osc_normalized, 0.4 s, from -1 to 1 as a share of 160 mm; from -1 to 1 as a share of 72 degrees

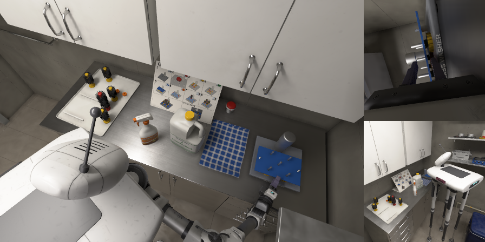R 783 -447 52, 99 9 -5, -5 -3 -100, 35. Base. Camera 196 -274 1124, 40 34 -85, 68 -73 3

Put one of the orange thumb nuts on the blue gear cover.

[0.057, 0.003, 0.356, 0.074, -0.057, -0.025, 0.26, 0.000, 0.000, 0.000]
